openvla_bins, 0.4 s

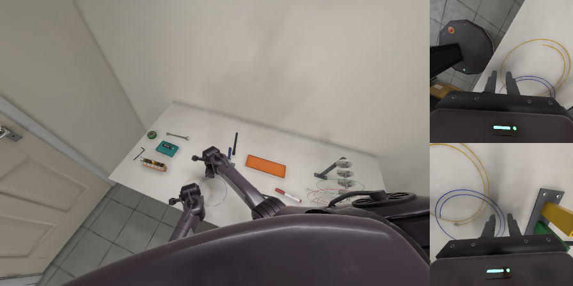R -18 178 880, 0 59 81, 15 -80 58, 26. L -96 320 774, 0 59 81, -10 -80 58, 20. Base. Camera 847, 0 -59 -81

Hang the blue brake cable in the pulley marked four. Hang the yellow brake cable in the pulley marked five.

129 137 140 128 128 128 60 128 137 140 127 127 127 46 128 128 128
